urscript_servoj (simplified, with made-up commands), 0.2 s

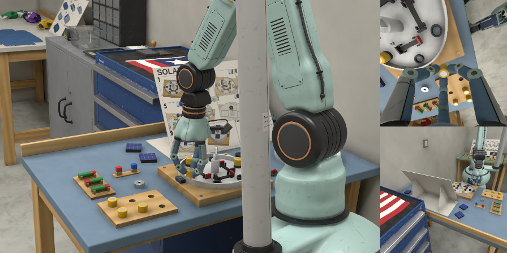R joints -7 8 136 -1 27 -111, 300 44 85, 0 1 -100, -49 87 1, 18, tips 0 -17 146, 15 8 146, -15 8 146. Torso joints 256. Base. Camera -664 842 655, 73 -60 -34, -62 -78 4
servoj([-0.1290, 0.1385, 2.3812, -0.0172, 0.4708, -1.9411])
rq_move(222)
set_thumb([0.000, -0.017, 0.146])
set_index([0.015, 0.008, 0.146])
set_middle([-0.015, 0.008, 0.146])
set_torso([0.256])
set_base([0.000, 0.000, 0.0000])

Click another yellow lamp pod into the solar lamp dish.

servoj([-0.0027, 0.0986, 2.4323, 0.0029, 0.4630, -2.3457])
rq_move(248)
set_thumb([0.000, -0.008, 0.141])
set_index([0.001, 0.000, 0.139])
set_middle([-0.002, 0.002, 0.139])
